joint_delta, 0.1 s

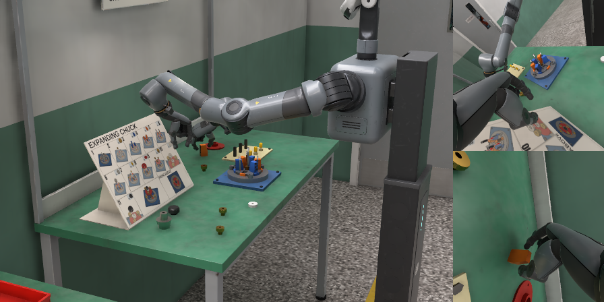R joints 54 30 -60 56 27 -45 8, 776 -204 48, 24 -48 -84, 84 54 -7, 22, tips 17 20 123, 26 73 125, 6 44 75, -13 41 66. L joints 62 31 -29 54 89 -101 -82, 652 166 173, 1 0 -100, 33 94 0, 16, tips 17 -24 124, 25 -69 125, 6 -44 74, -13 -40 66. Torso joints 696. Base. Camera -458 1934 813, 44 -84 -31, -89 -46 0

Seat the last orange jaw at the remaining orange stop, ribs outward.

R500500500500500500500492t500505501i499494500m500500500r500500500 L500500500500500500500499t500501500i500500500m500500499r500500500 B500500500
